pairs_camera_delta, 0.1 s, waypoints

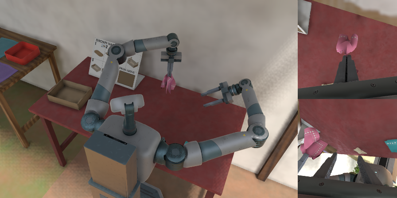R 348 7 1627, -87 32 38, 12 88 -46, 65. L 137 -166 1726, -2 71 71, 100 4 -1, 2. Base. Camera 2158, 2 -71 -70

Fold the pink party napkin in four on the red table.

R: position x=-16 y=-15 z=+16 rotation rx=-2.1 ry=-1.3 rz=+7.6 grip=+3 | L: position x=-3 y=+0 z=-1 rotation rx=+0.3 ry=-8.4 rz=-8.6 grip=-1 | base forward=+0 left=+0 turn_left=+0.0
